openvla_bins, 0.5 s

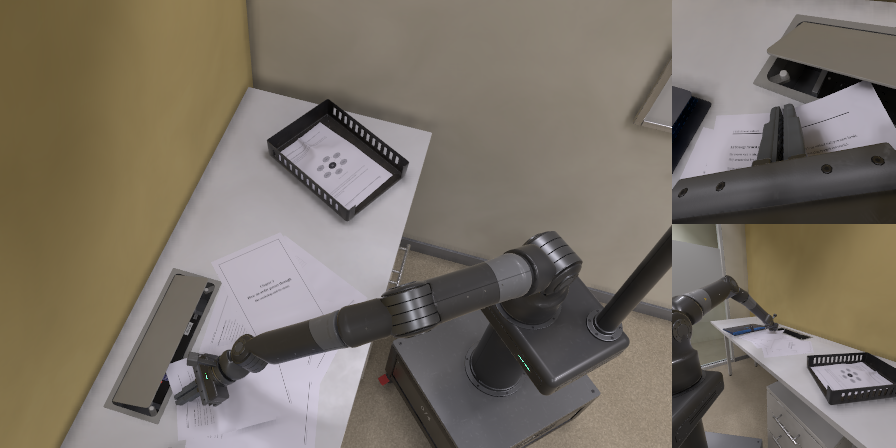R -367 413 1610, -78 54 32, -34 -79 51, 3. Camera 1599, 4 -55 -83

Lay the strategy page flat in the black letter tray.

142 121 100 128 128 128 13
